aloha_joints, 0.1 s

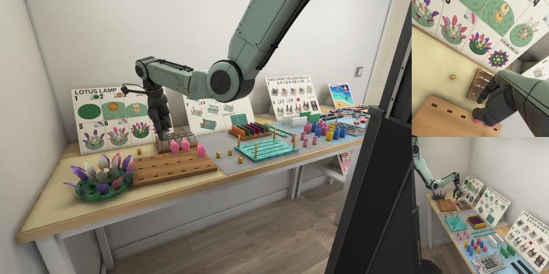R joints 24 26 76 -13 -99 38, 571 -239 87, -31 35 -89, 32 -84 -44, 4, tips 20 40 149, 21 73 151, 8 53 89, -13 49 80. Torso joints 832. Base. Camera 209 425 357, 24 -90 -36, -97 -25 -2
[0.416, 0.447, 1.331, -0.235, -1.727, 0.657, 0.04, 0.020, 0.040, 0.149, 0.021, 0.073, 0.151, 0.008, 0.053, 0.089, -0.013, 0.049, 0.080, 0.832, 0.000, 0.000, 0.000]

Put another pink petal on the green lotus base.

[0.447, 0.358, 1.454, -0.245, -1.723, 0.579, 0.04, 0.020, 0.040, 0.149, 0.021, 0.073, 0.151, 0.008, 0.053, 0.089, -0.014, 0.049, 0.079, 0.832, 0.000, 0.000, 0.000]
